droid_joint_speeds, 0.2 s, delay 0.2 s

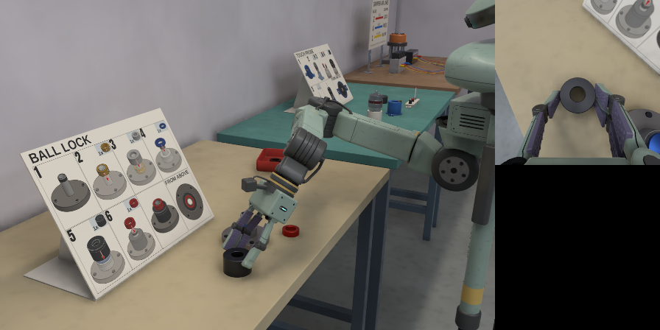R joints -12 102 -83 113 -106 72 60, 425 555 900, 20 55 -81, 94 -34 0, 58. Torso joints 580. Base. Camera -257 1260 1423, 65 -69 -32, -73 -69 0

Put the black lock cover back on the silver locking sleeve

[0.00, 0.09, 0.13, -0.05, 0.15, 0.07, -0.07, 0.59, 0.000, 0.000, 0.000, 0.00]
